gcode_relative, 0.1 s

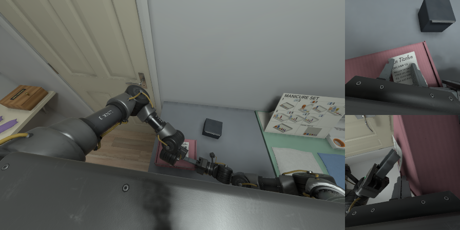R 292 -46 97, 27 94 -21, -6 -20 -98, 0. L 366 -12 99, 52 -25 -82, -44 -90 0, 44. Base. Head 8 56. Camera 120 9 801, 55 8 -83, 14 -99 0

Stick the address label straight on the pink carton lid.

T1 G91 G1 X0.0 Y0.0 Z0.0 A0.0 B0.0 C0.0 S0.0
